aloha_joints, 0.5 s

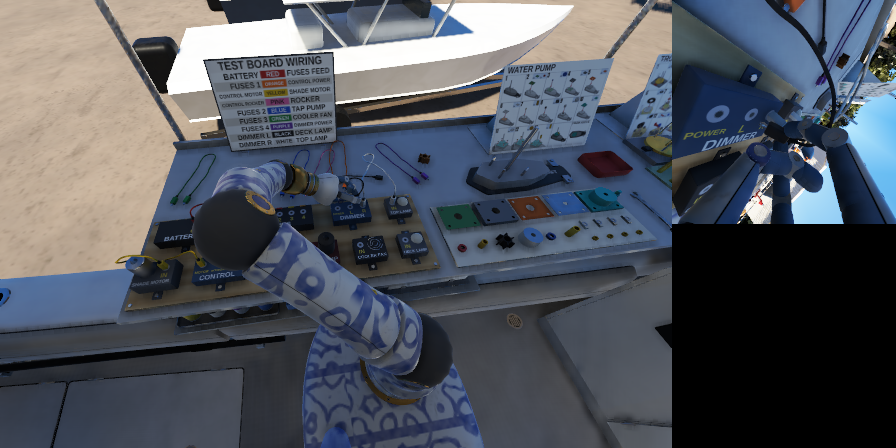R joints -67 48 -53 104 -20 58 115, 494 14 86, 11 -82 -57, 8 -56 82, 19, tips 0 28 101, 12 2 144, -12 2 144. Torso joints 535. Base. Head -8 55. Camera 12 141 649, 57 -8 -82, -14 -99 0
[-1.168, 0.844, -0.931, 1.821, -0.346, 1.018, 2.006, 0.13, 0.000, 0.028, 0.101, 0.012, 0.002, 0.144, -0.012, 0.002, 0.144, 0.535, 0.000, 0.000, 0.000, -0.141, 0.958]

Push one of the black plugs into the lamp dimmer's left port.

[-1.168, 0.870, -0.921, 1.825, -0.339, 0.990, 2.025, 0.03, 0.000, 0.028, 0.101, -0.009, 0.001, 0.133, 0.009, 0.002, 0.133, 0.535, 0.000, 0.000, 0.000, -0.141, 0.955]
